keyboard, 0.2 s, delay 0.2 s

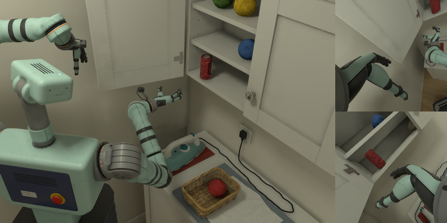R 7 783 1261, 26 -4 97, 97 5 -25, 76, tips 13 -5 104, 18 83 105, 4 84 105. L -314 552 1052, 4 100 -2, -8 -2 -100, 81, tips 13 10 103, 18 -89 104, 3 -89 105. Camera 1253, 0 58 81, 100 1 0

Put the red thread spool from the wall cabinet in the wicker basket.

R> d29 r29 s2 k6 e5 j2 x1
